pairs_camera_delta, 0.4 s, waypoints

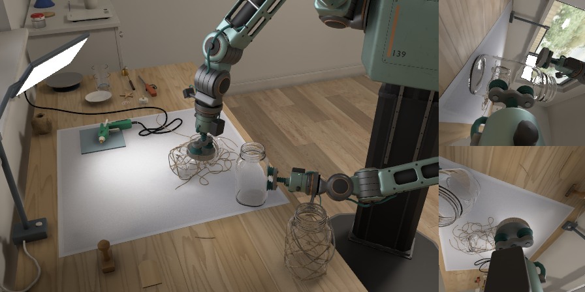R -46 7 1117, -15 86 49, -59 32 -74, 0. L 134 89 1186, -97 -11 22, -2 -85 -52, 0. Camera 777, -2 -85 -52

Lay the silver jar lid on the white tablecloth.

R: position x=-56 y=+82 z=+32 rotation rx=-2.0 ry=+39.5 rz=+16.6 | L: position x=-1 y=+0 z=+1 rotation rx=+0.3 ry=+0.1 rz=-0.3
